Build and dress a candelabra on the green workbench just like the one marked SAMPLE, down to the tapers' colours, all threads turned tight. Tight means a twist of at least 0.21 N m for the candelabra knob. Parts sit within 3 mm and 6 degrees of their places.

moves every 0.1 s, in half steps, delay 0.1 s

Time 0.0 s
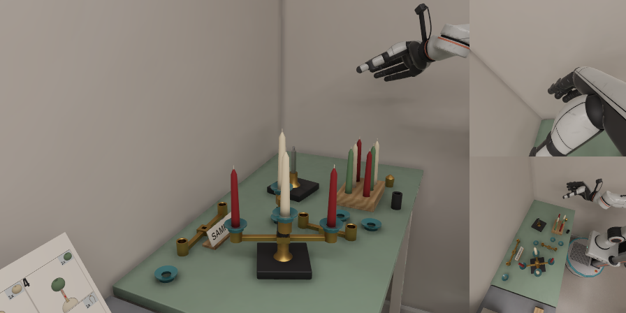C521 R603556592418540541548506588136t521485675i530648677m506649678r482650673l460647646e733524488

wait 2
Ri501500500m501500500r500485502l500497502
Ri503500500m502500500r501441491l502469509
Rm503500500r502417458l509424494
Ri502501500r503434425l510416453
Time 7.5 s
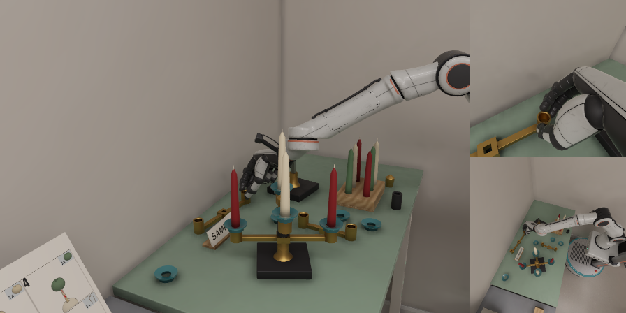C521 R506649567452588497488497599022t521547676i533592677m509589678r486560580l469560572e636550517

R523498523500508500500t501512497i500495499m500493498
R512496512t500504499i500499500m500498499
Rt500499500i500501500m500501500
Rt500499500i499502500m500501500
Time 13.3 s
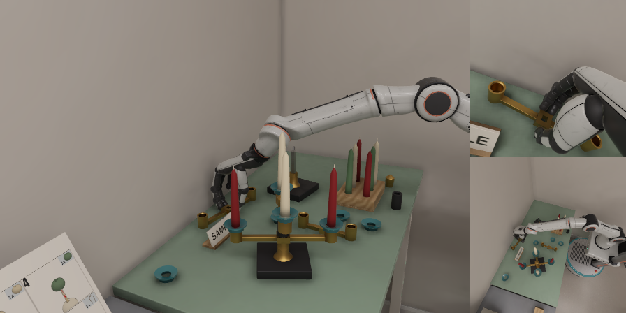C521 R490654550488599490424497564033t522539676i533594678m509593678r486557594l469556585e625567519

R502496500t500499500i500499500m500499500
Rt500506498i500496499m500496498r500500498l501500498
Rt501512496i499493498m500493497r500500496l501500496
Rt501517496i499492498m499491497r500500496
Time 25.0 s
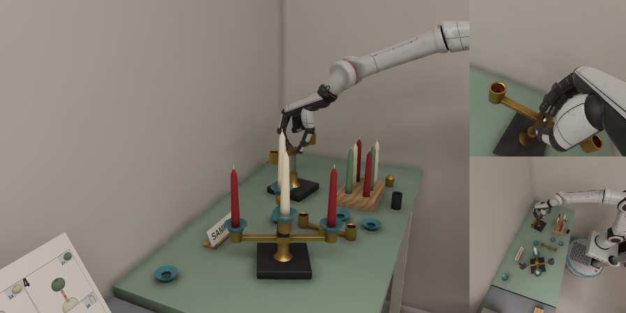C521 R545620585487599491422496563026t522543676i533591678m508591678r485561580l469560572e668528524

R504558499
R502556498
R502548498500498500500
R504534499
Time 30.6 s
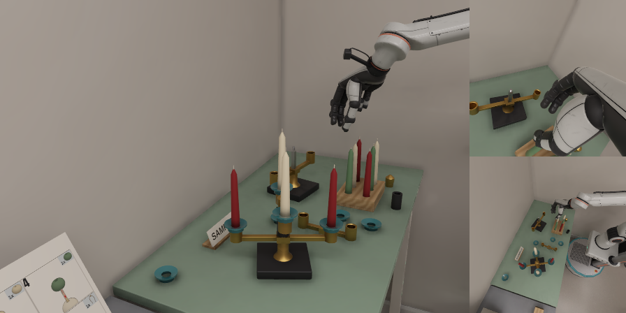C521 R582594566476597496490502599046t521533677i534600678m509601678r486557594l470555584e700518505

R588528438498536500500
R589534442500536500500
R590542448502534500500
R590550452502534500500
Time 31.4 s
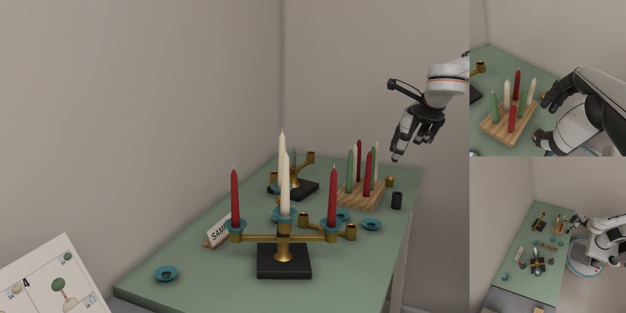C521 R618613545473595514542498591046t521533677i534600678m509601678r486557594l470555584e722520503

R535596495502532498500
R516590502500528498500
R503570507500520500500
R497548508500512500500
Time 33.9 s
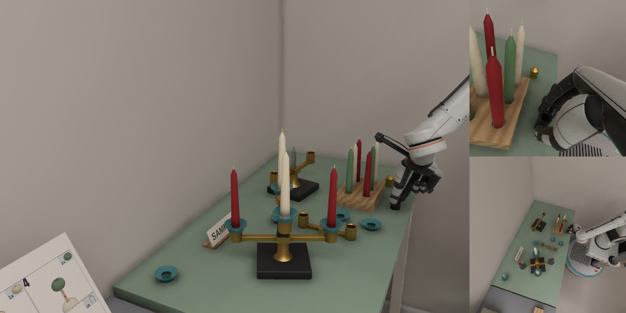C521 R621649549478595522565497576024t521541677i534586679m509586678r486557594l470555584e691519504

R500502500t501511498i499498499m500496499r500500496l501500496
Ri499496499r500500496l501501496
Rt500510497i499495498m500495498r500500496l501501496
Rt500511497i499494498m500494498r500500496l501501496
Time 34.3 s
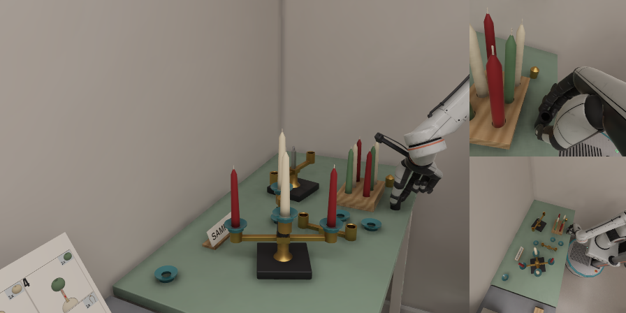C521 R621649549478595522565497576022t522543677i533587678m509586678r486557589l470556580e690519504

Rr500501496l500501497
R500498502t500509498i500496499m500495499r500501496l500501497
R500482502t500510498i499495499m499494498r499501496l500501497
R500460502500498500500r499501496l500501497
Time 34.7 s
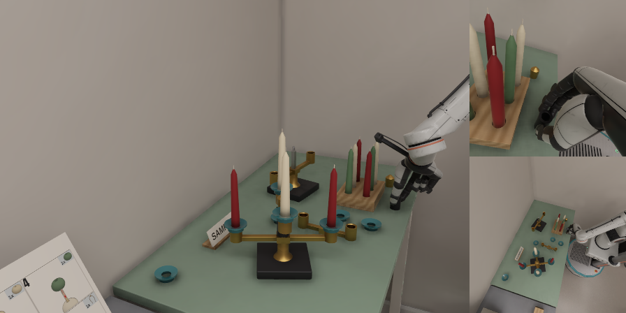C521 R620649549478595522565497576021t521543677i534587678m509586679r486558584l470558576e690519504

R500434502500496500500
R497414504500494500500m500495498r500502498l500501498
R491402505502492500500t502511497m500494498l500501499
R485396508502492502500t502512496i499494498r500502499
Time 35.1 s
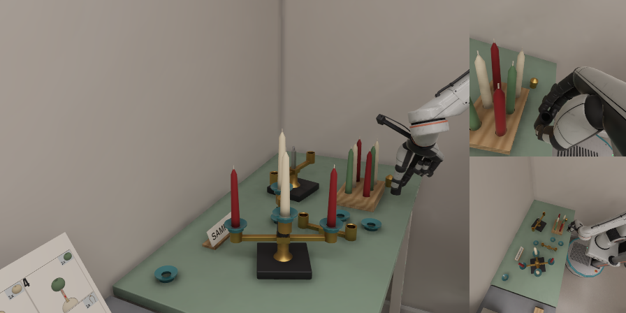C521 R620634549477595521562498578021t521543677i533586678m509586678r486559580l469559573e701518503

R478396509502494502500t502513496m500493497r499502499
R474398512502494502500
R467404516502494502500
R461406519501494504500
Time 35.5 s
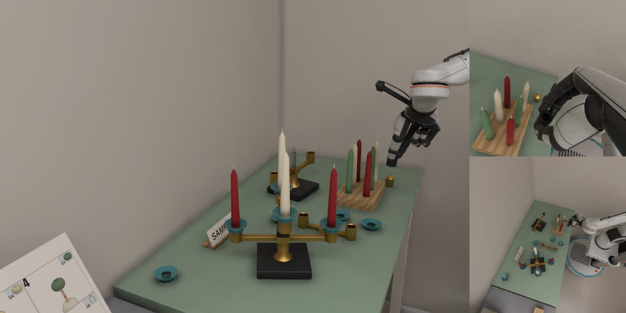C521 R615611551474594520558498582021t521544676i533586678m509585678r485561579l469559572e712518503

R453410519501496504500
R446412523501496504500
R438420525501496504500
R431428529499496504500
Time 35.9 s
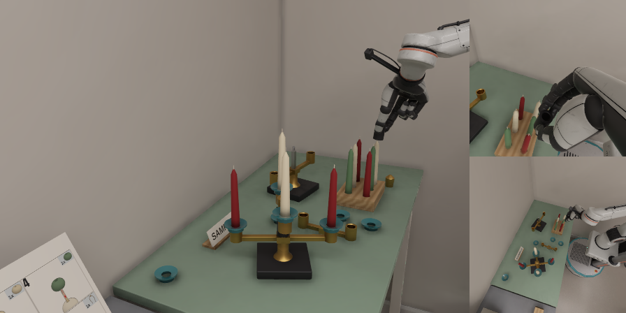C521 R604592555471594519555500583021t521544676i533586678m509585678r485561579l469559572e711518503

R421440531501494504500
R417454532501494506500
R408474535501492504500
R406492537502492502500
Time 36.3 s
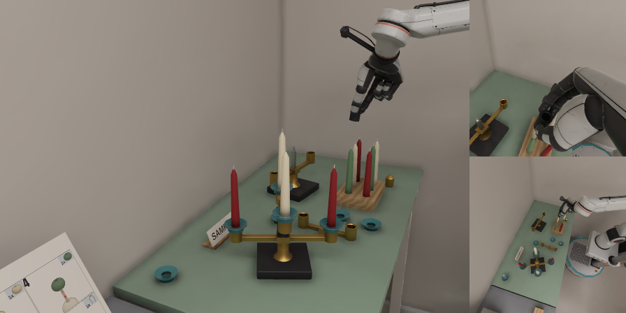C521 R586580562469593518552501585021t521544676i533586678m509585678r485561579l469559572e697518504

R405510543502494502500
R409520545502494500500
R410528550502492498500
R416534553502492498500
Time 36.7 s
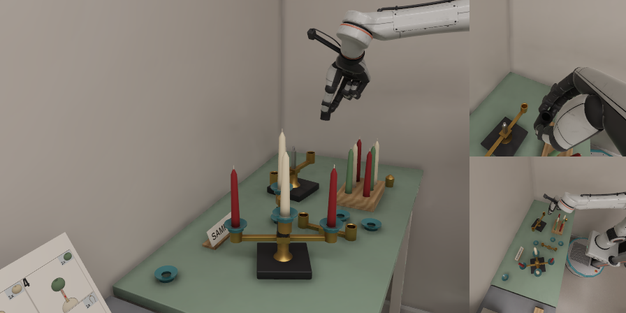C521 R566583571470594516548500588021t521544676i533586678m509585678r485561579l469559572e677522508

R422544553502490498500
R430552551502490498500
R446562541504492499500
R463566529504494501500
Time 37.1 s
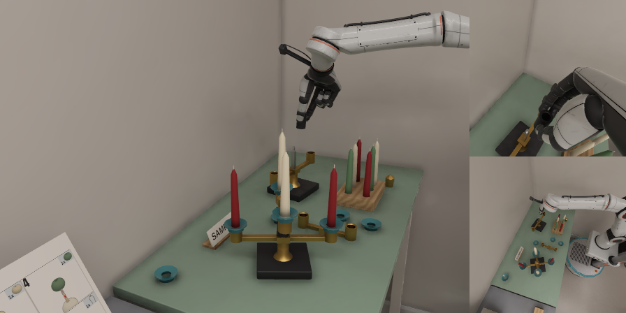C521 R549593582473595515542498591021t521544676i533586678m509585678r485561579l469559572e659530514

R481556518502494502500
R495544507
R500522502
R502508498
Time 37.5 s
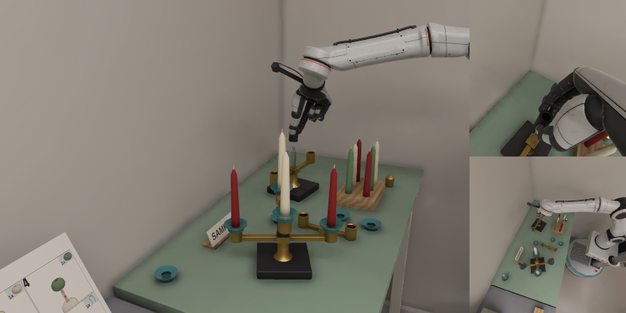C521 R546604585473595515539497592021t521544676i533586678m509585678r485561579l469559572e654534517

hold
hold
Rt500512497
hold
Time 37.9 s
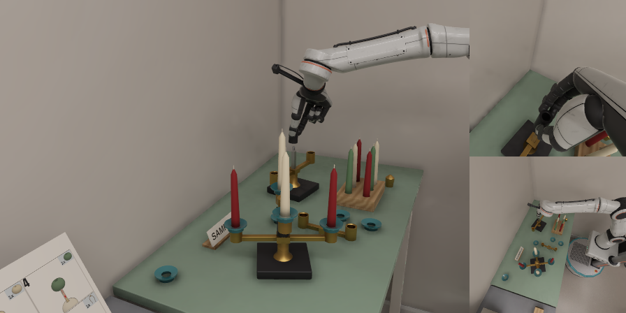C521 R545605585472595515539497592021t521544676i533586678m509585678r485561579l469559572e654534517

hold
R504496501
hold
hold
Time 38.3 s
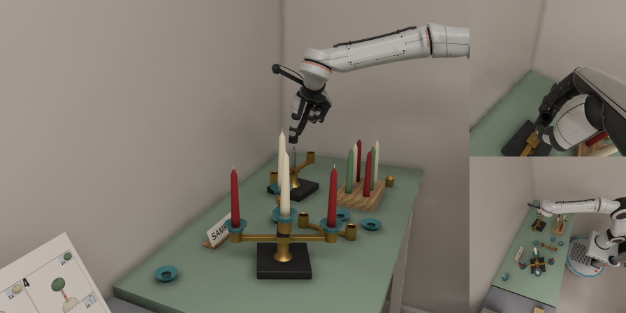C521 R545605585472595515539497592021t521543676i533586678m509585678r485561579l469559572e654534517

hold
R502500498496498497500
R501504496495498495500
R501512496495500495500
R502520498
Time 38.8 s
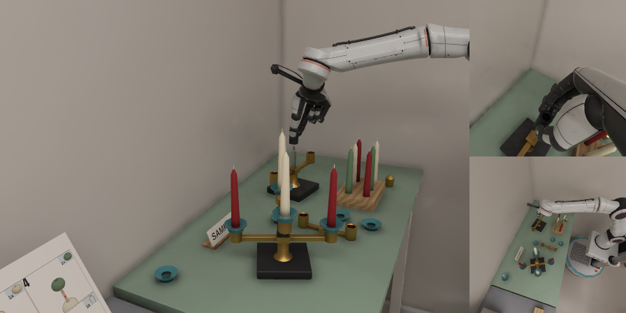C521 R545605585474596512539498592021t521543676i533586678m509585678r485561579l469559572e653535517

R504526501
R504530501
R502542500
R502552500
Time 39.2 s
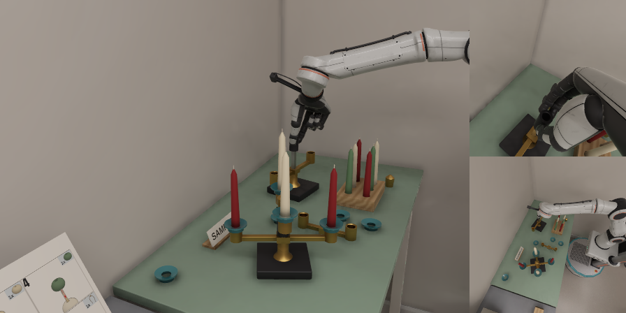C521 R545612585475596512539499592021t521543676i533586678m509585678r485561579l469559572e652536517

R502558498
R502554498
R502546498
R502532498t501509498i499495499m500495498
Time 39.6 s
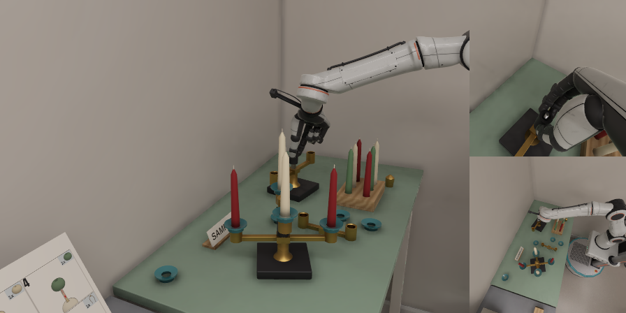C521 R545624585475596512539499592021t521544676i533586678m509585678r485561579l469559572e650537518

R502516498t501503499i500498499m500498499
R502502498t500499500i500501500m500501500
Rt500499500i500501500m500501500
Rt500498500i500502500m500501500
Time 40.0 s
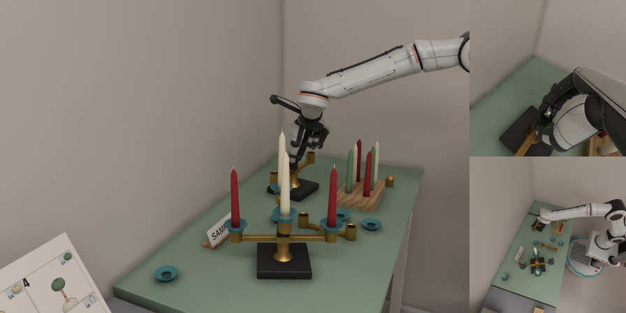C521 R545627585475596512539499592024t521542676i534588678m509587678r485561579l469559572e649538518

Rt500497500i500502500m500502500
Rt500494500i500506500m500507500r500499502l500499502
Rt500493500i500509500m500513499r500500505l500500504
Rt500496500i500507500m500509499r500498505l501497507
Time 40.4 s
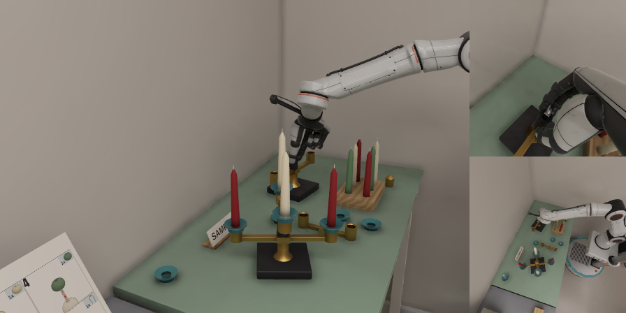C521 R545627584475596512539499592034t521538676i534593678m509593678r485560581l468559574e649538518

Rm500503500r501495506l502496506
R506488499t501500500r500497506l501498506
R510468497r500498505l501500505
R515444494500496500500t501497500i500503500m500502500l501500503
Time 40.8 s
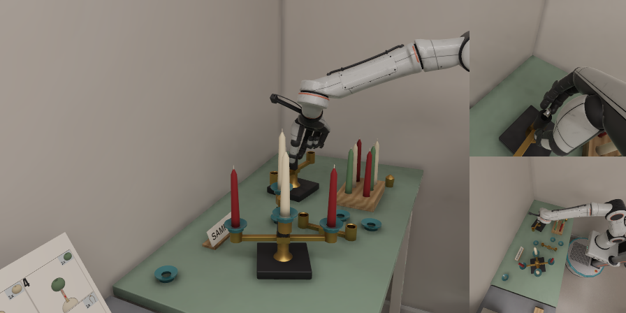C521 R546626584475596512539499592042t521535676i534598678m509599678r486556589l469556582e649538518

R520428491500486498500r500500503l501500502
R524424487501476496500m500502500l500500501
R526426486499468494500r500501502
R525436481499464492500
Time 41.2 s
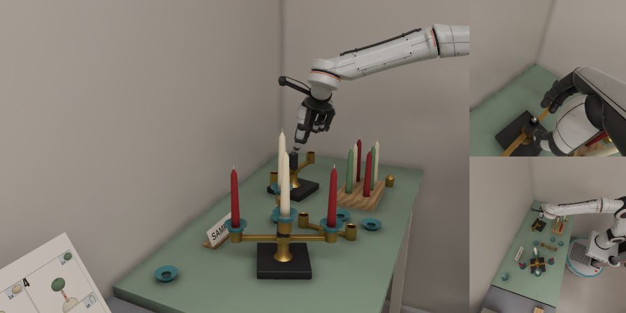C521 R550611582475596509526498596047t522532676i534601678m509601678r486556593l470556585e658531516

R521446479501462494500
R519456479501464494500
R520464477503462494500
R518472476503462494500
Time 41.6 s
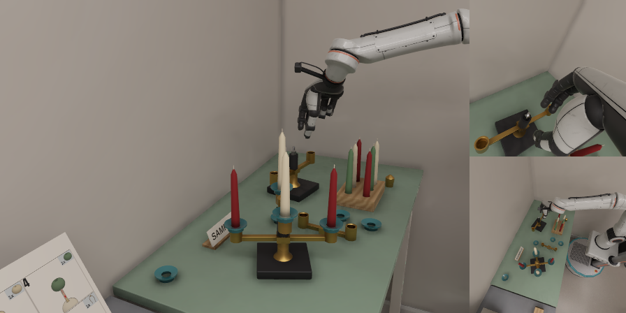C521 R554600577479598503498496600048t522532676i534601678m509601678r486557594l470556585e670525513

R518478472503462494500
R516484472503464494500
R516488472503464496500
R514490472503462496500
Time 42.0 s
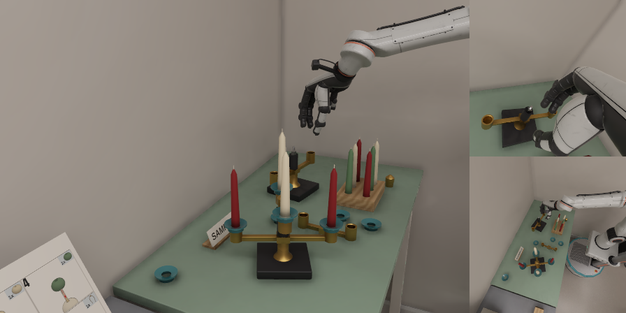C521 R557597571483599501470494595048t522532676i534601678m509601678r486557594l470556585e680521511

R514492472505462497500
R512496471505464497500
R510500469505464497500
R510502469505462497500
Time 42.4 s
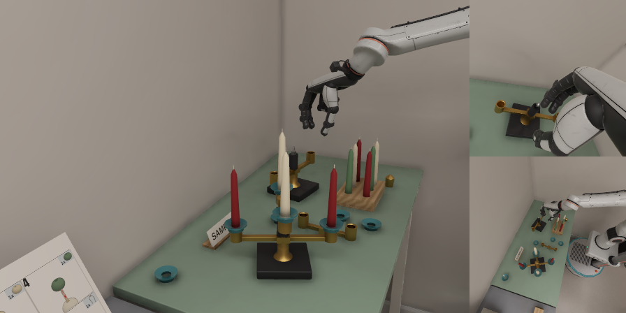C521 R560596564487599501444492583048t522532676i534601678m509601678r486557594l470556585e687519509

R509502467504462499500
R509502469502464498500
R507506469502464498500
R507508467504462499500
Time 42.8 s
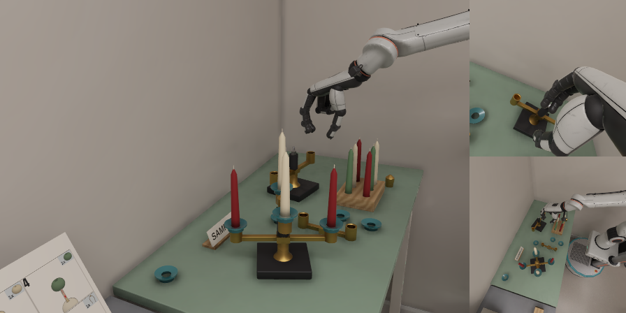C521 R561597557489599501423491563048t522532676i534601678m509601678r486557594l470556585e693518507

R505510464504462499500
R505510464502464498500
R505512466502464498500
R505514464502462498500
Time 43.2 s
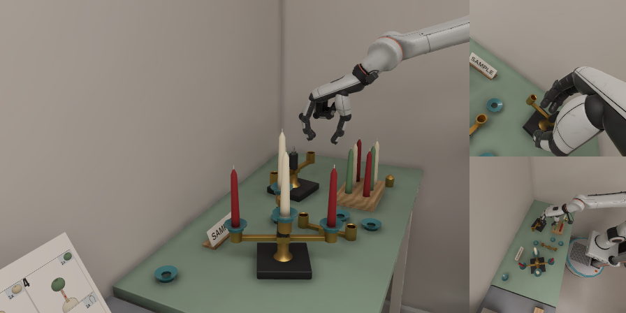C521 R562599550490599503408490539048t522532676i534601678m509601678r486557594l470556585e696518506

R503516462502462498500
R503518462502462498500
R503520462502462498500
R504522460502464498500
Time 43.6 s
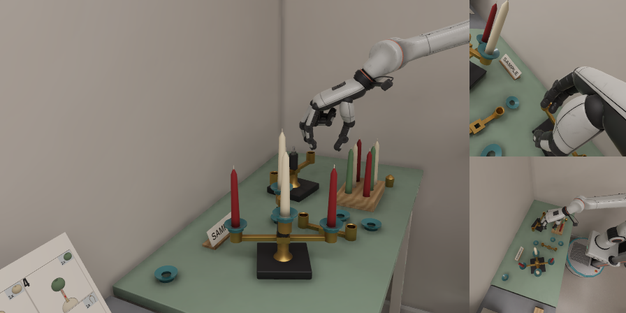C521 R562603542491599505401490511048t522532676i534601678m509601678r486557594l470556585e696518506

R504524458502462498500
R506524458502462498500
R506526458504462499500
R506528456502462500500
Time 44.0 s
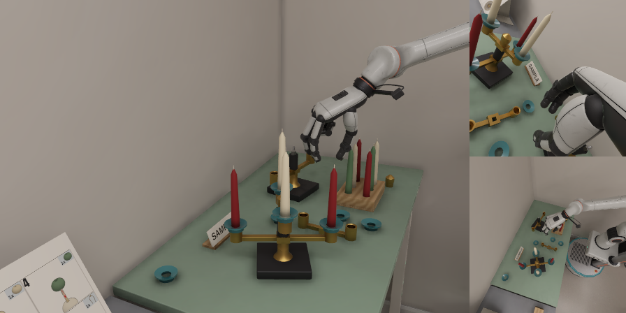C521 R563608533491599507402492482048t522532676i534601678m509601678r486557594l470556585e694518507

R508532457502464498500
R508534459504464499500
R508538459504462499500
R505540462502462500500
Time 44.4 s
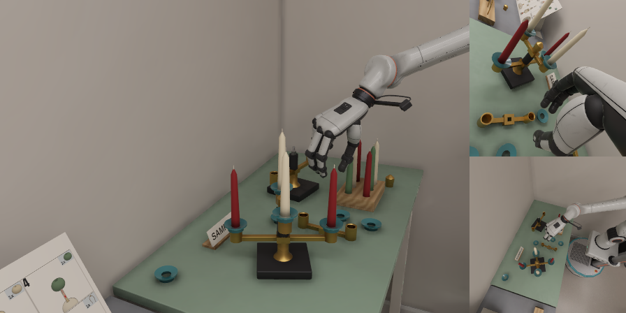C521 R564615524489599509411494455048t522532676i534601678m509601678r486557594l470556585e691519508

R505544466502462500500
R505550468504462501500
R502556472504464501500
R499562480502464502500
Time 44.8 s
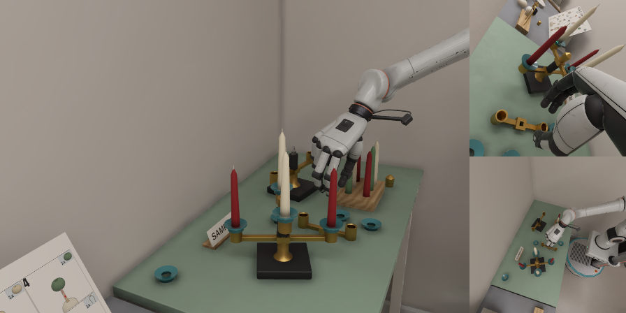C521 R564625517486599509427496431048t522532676i534601678m509601678r486557594l470556585e685520509

R498564488502466502500
R497558493502472502500
R496544497500480502500
R498528502500488502500
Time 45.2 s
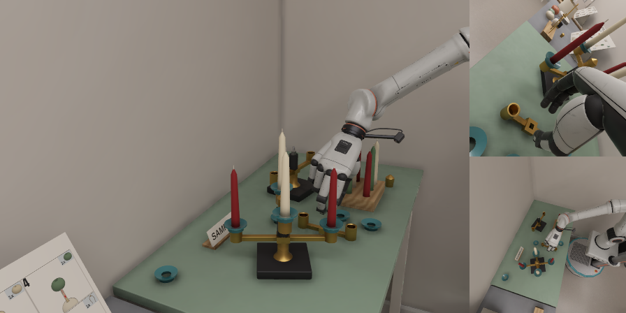C521 R563639514483598508445497416048t522532676i534601678m509601678r486557594l470556585e674523513

R500512502
hold
hold
hold
R501514504
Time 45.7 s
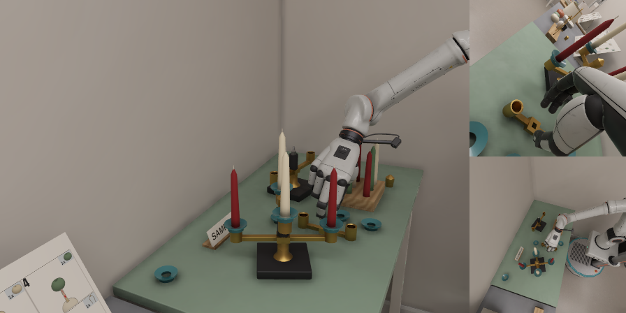C521 R562641514482598507448497414048t522532676i534601678m509601678r486557594l470556585e671525514

R499530506
R495540505
R493540503t500502501i500496500m500497500
R495534503t500504501i500494500m500494500
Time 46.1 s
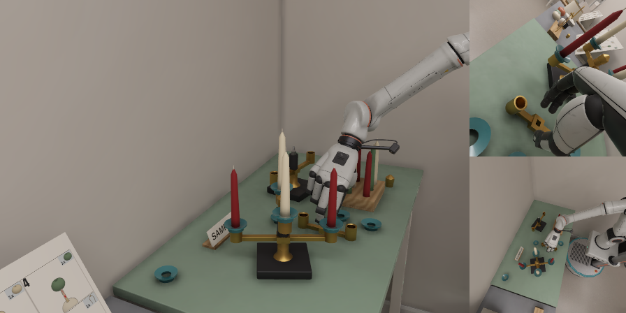C521 R562647515482598507448497415048t522532676i534601678m509601678r486557594l470556585e667526515

R498526502t500505500i500494500
R500514502t500506500i500494500m500494500
R502504500t500506500i500494500m500494500
Ri500494500m500494500
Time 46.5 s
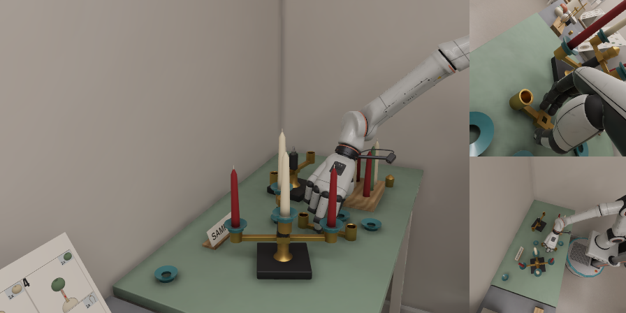C521 R560653515482598507448497415035t522537677i534594678m509594678r486557594l470556585e663528517

Rt499505500i500500499m500494500
Rt500505499i499497499m500498499
Rt501513496i499494498m499495497r500501497l501500497
R502496500t502520494i499490498m499492496r500500496l501501496
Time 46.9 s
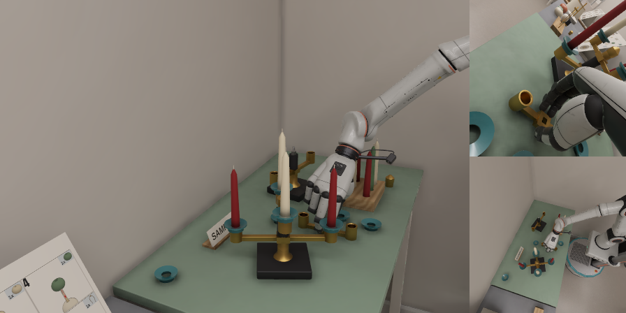C521 R561653515482598507448497415029t521540677i534591678m509590679r486557594l470556585e663528516

R502476502500502500500t502520494i499490497m499491496r500500496
R499452506t501520494i498489497m500490496r500500496l501501496
R493426521500504500500r500500496
R488416541500506500500i498488497m500494498r500501496l500501497
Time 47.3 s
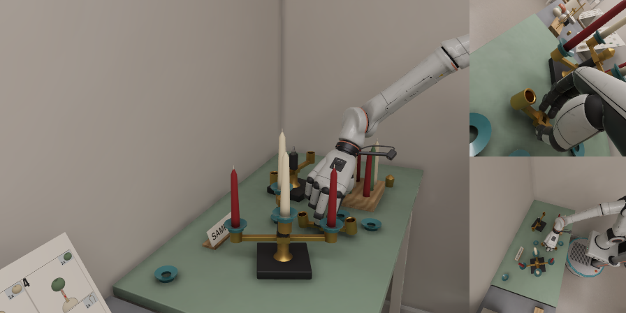C521 R560649516482598508448497415024t521543676i534590678m509587677r486557588l470557580e666527516

R481416562502504500500t502518495r500501496l500501497
R478426580502504498500
R479438588502504498500i498487496r500501496l500501497
R480442596502504498500
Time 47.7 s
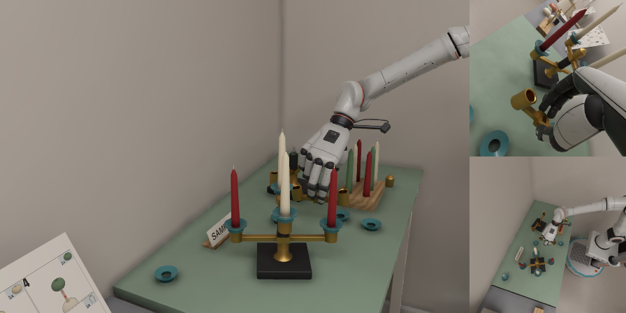C521 R557632528482598509445497417024t521544676i534591679m509588677r486558584l470558576e669526518

R482446596500504500500t503518495r499501497l500501497
R484446601500506500500
R485450601500506500500r499502499
R486452599502506500500
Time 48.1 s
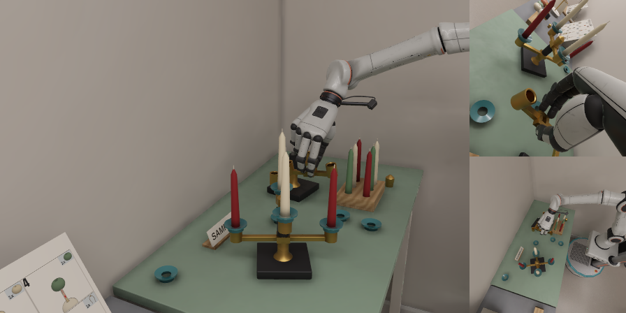C521 R552620549483598509442498418024t521544676i534591679m509588677r486559580l469559573e665529525

R484450601502506500500
R482450600500506500500
R480458594498506500500
R482472584
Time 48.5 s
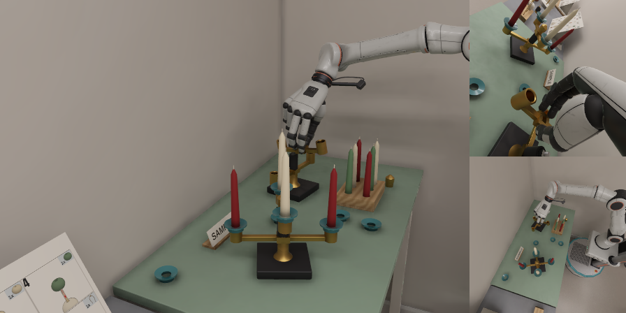C521 R549610571483598510439497421024t521544676i534591679m509587677r485560580l469559572e659536535

R485492561500504502500
R491510533502504502500
R496510512
hold
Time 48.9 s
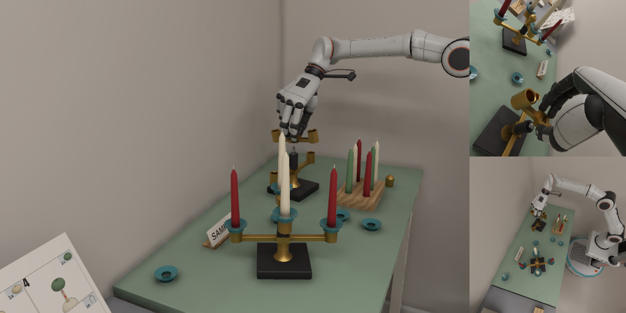C521 R545608584483598509437496422024t521544676i534591679m509587677r485560580l469559572e654545543

hold
hold
Rt503518495i497486496r500501499
hold
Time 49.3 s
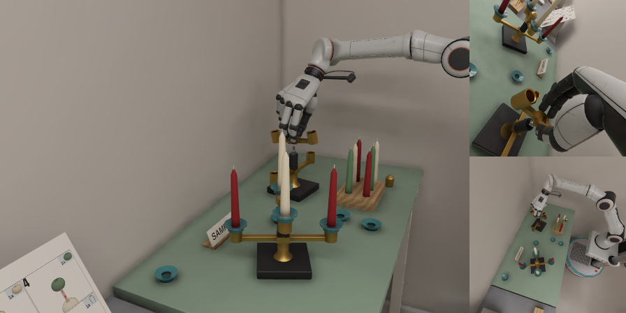C521 R545608585483598509437497423024t521544676i534591679m509587677r486560580l469559572e654545543

R504498501500502502500
R504498501499502508500
R506498499498502512500
R508500499500502516500
R508500499499502518500
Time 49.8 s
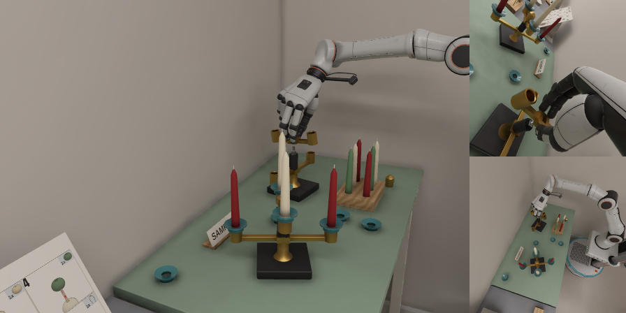C521 R545609585479597509436493423024t521543676i534590679m509587677r486561579l469559572e656542542

R508500499497502518500
R506500499498502514500
R506498499499502510500
R504498499499500506500
